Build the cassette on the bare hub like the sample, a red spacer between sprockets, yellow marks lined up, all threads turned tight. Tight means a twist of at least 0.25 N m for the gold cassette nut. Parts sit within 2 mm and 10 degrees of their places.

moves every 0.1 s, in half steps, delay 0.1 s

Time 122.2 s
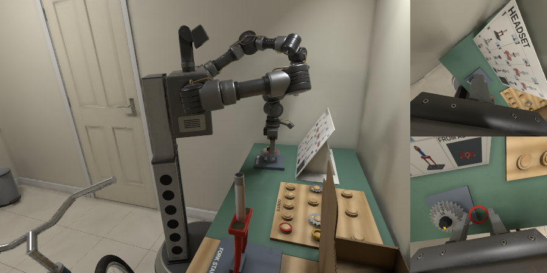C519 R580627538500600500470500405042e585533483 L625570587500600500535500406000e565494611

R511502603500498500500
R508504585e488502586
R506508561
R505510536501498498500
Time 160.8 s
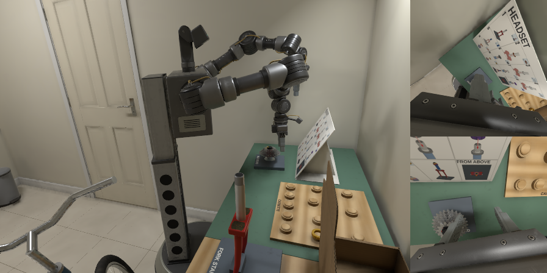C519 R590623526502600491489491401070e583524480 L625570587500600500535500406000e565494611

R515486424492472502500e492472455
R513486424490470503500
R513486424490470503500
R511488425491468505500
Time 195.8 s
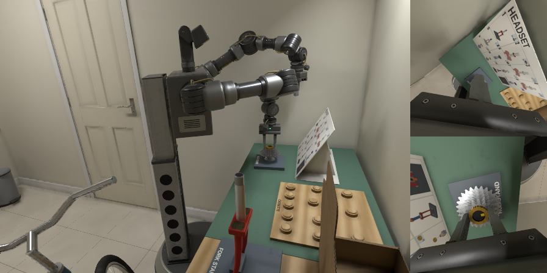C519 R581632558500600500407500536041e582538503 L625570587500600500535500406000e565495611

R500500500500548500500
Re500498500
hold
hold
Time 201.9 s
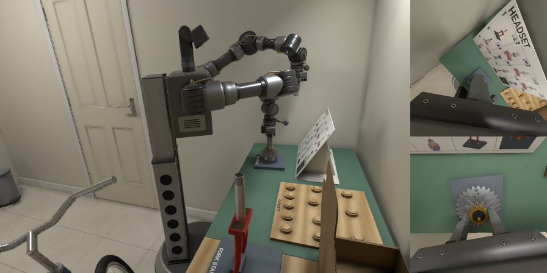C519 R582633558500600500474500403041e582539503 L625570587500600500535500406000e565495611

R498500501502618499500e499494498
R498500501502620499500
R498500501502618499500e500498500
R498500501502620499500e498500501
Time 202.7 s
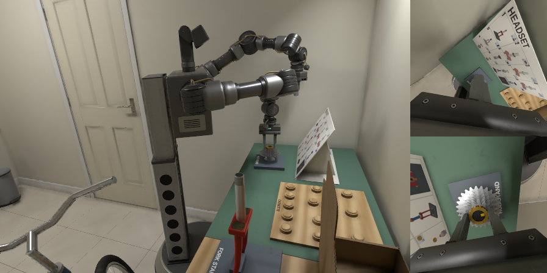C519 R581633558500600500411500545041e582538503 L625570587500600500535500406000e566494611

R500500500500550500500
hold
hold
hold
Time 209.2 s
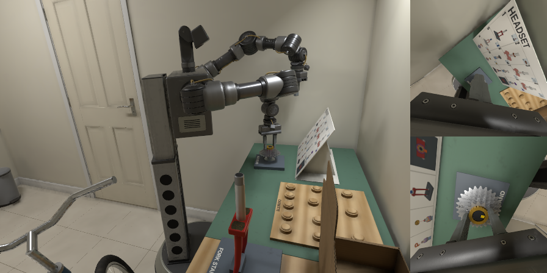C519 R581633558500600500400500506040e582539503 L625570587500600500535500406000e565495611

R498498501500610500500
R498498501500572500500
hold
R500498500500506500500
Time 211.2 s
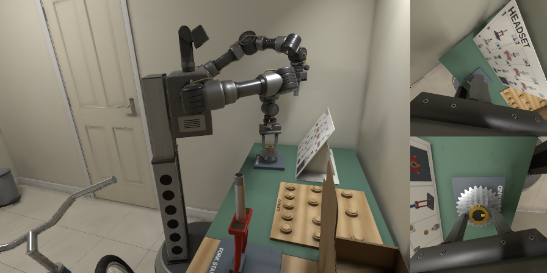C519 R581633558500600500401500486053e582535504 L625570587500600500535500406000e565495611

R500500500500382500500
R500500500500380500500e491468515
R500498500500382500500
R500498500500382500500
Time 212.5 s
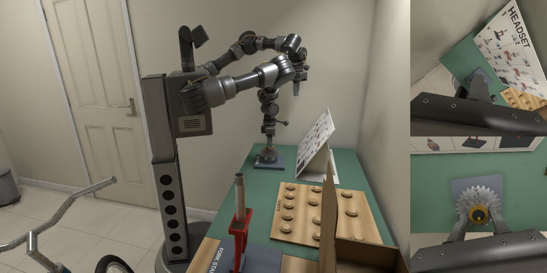C519 R581633558500600500483500401042e579526508 L625570587500600500535500406000e565495611

R500500500500506500500
R500500500500546500500e501504498
R500500500500586500500
R500500500500584500500
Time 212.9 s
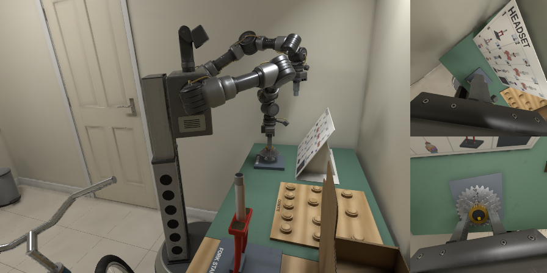C519 R581633558500600500472500404040e579526508 L625570587500600500535500406000e565495611

R500500500500470500500
hold
hold
hold
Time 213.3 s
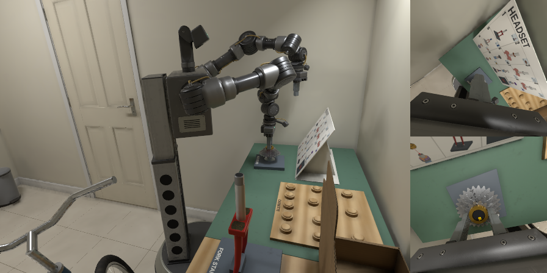C519 R581633558500600500467500406040e580527507 L625570587500600500535500406000e565495611

hold
R500500500500506500500
R500500500500514500500
R500500500500520500500
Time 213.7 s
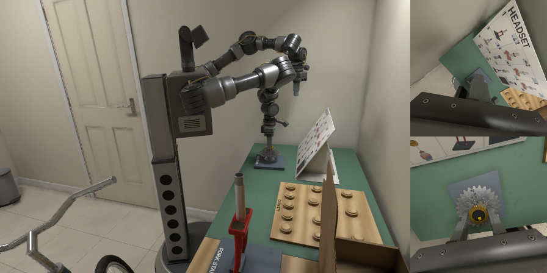C519 R581633558500600500466500406040e580527508 L625570587500600500535500406000e565495611

R500500500500522500500
R500500500500522500500
R500500500500520500500
R500500500500514500500
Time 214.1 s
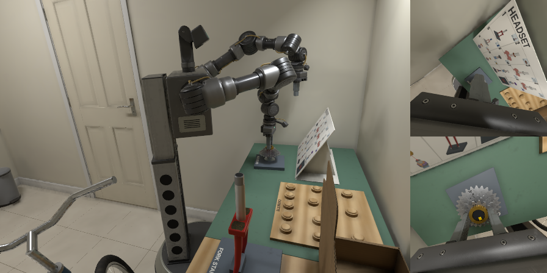C519 R581633558500600500454500411040e580528507 L625570587500600500535500406000e565495611

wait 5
R500502500
hold
hold
R500502500500502500523
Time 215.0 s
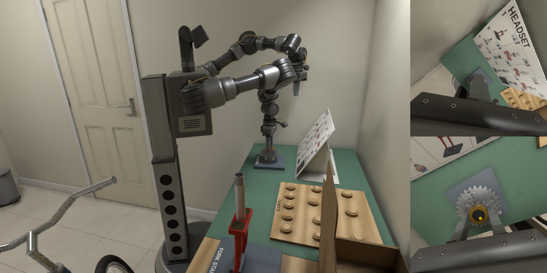C519 R581633558500600500449500414040e580529507 L625570587500600500535500406000e565495611

hold
hold
hold
hold
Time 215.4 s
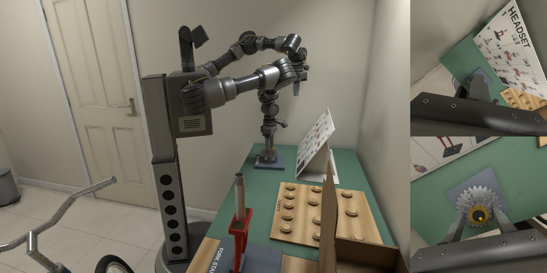C519 R581633558500600500449500414063e580529507 L625570587500600500535500406000e565495611

hold
R498484501e498482499
R498458501e495462495
R496430499e491444490
R485410500e488432485
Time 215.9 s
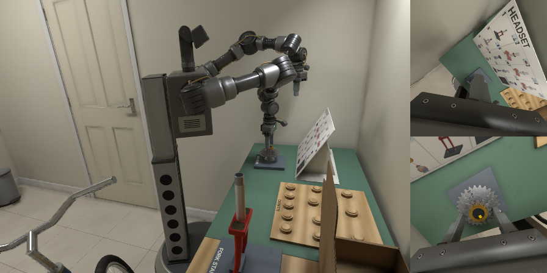C519 R581628558500600500449500414063e579522506 L625570587500600500535500406000e565495611

R471406499e485430483
R452414498e482434486
R448436497e483450492
R452458498e487466497
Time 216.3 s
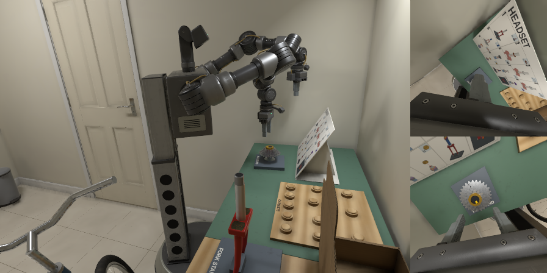C519 R576611558501600501449501414063e577512503 L625570587500600500535500406000e565495611

R468476498
hold
hold
R500500500
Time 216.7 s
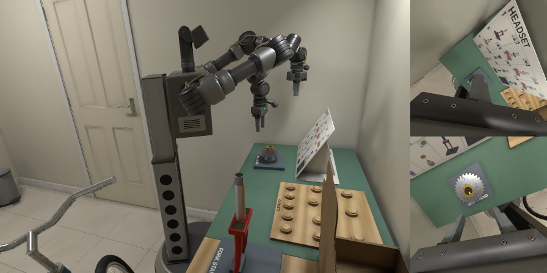C519 R569605557501600500449501414063e575507503 L625570587500600500535500406000e565495611

hold
hold
hold
hold
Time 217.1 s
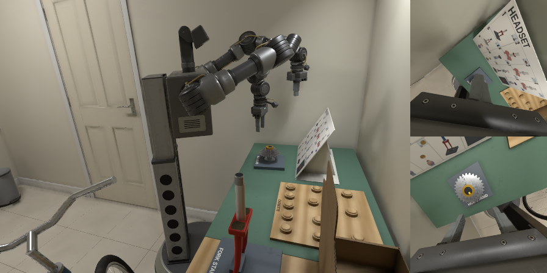C519 R569605557500600500449500414063e575507503 L625570587500600500535500406000e565495611

hold
hold
hold
hold
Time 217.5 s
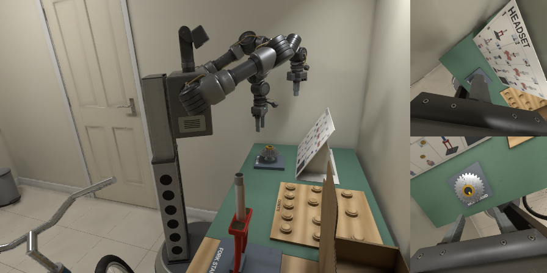C519 R569605557500600500449500414063e575507503 L625570587500600500535500406000e565495611

done
